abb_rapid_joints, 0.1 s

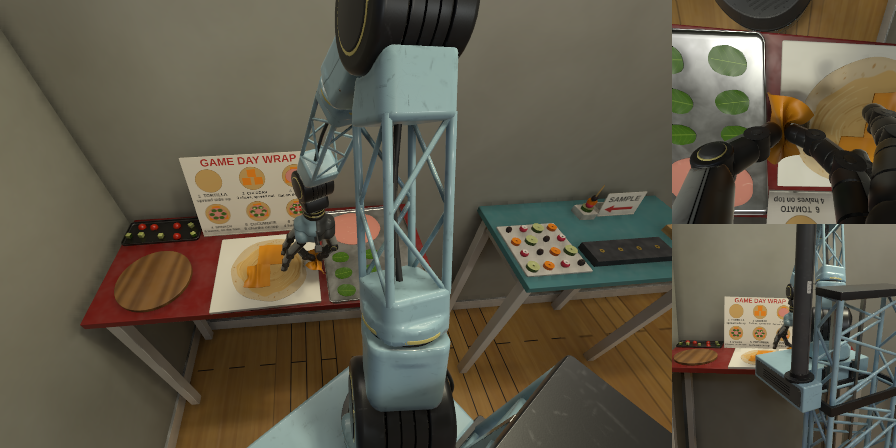R joints 35 24 17 130 -13 27 -67, 520 -159 100, 1 2 -100, 51 86 2, 2, tips 0 -14 175, 30 95 176, 0 11 176, -30 95 176. Torso joints 585. Base. Camera 5 154 839, 56 -43 -71, -60 -80 0
MoveAbsJ [34.6,24.1,17.1,129.7,-12.8,27.3,-66.9], vmax, fine, tool0;
g_MoveTo 2.0;
Set_thumb [0.0,-14.4,174.9];
Set_index [30.3,94.8,176.3];
Set_middle [0.0,10.9,176.3];
Set_ring [-30.3,95.1,176.4];
Set_torso [585.5];
Set_base [0.0,0.0,0.0];

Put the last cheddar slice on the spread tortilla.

MoveAbsJ [29.8,25.8,17.5,128.2,-11.9,26.8,-62.2], vmax, fine, tool0;
g_MoveTo 0.0;
Set_thumb [0.0,-4.6,170.9];
Set_index [30.3,95.3,176.2];
Set_middle [0.0,-2.0,170.9];
Set_ring [-30.3,94.8,176.6];
